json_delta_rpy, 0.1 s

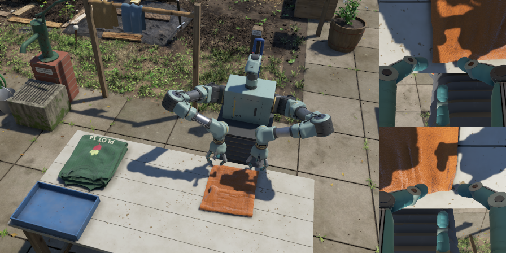R 371 -105 71, 0 0 -100, -50 -87 0, 48, tips 0 -32 146, 28 16 147, -27 16 147. L 346 115 72, 0 -1 -100, 50 -87 0, 48, tips 0 32 147, 27 -16 147, -27 -16 147. Base. Camera 1659 89 1523, -71 -19 -68, -27 96 1

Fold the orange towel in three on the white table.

{"right": {"position": {"x": 0.1, "y": 1.3, "z": -7.6}, "grip": 0.35}, "left": {"position": {"x": 1.4, "y": -2.1, "z": -7.2}, "grip": 0.35}}
